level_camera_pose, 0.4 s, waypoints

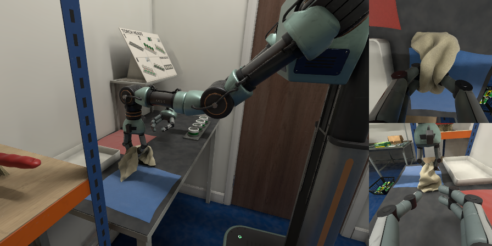R -112 353 887, -35 34 -87, -93 0 38, 30, tips 0 -24 145, 12 23 146, -12 23 147. L -184 388 707, -1 100 1, 94 1 -33, 1, tips 0 10 147, 12 -8 148, -12 -7 147. Base. Camera 1216, 1 34 94, 100 -3 0
R472588472465534413407500538030t500500500i500500500m500500500 L454597427499600501594501467001t500500500i500500500m500500500 B500500500

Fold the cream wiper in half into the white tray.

Rm500500499 L454588428499600502594502467000t500466479i500527485m500524486
